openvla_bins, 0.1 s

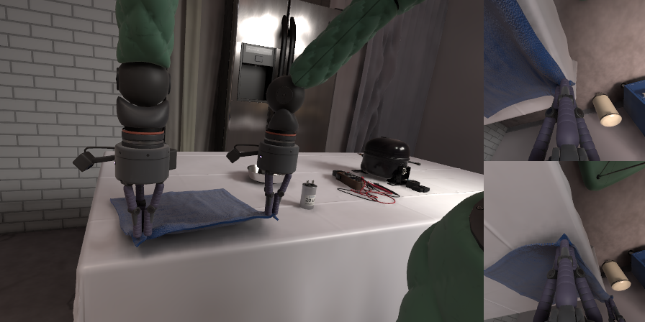R 63 105 631, -10 97 23, 48 25 -84, 6. L -170 115 493, -9 97 23, 48 24 -84, 5. Camera 295, 9 -97 -22

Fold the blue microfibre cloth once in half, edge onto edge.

135 126 116 128 128 128 12 135 126 116 128 128 128 10
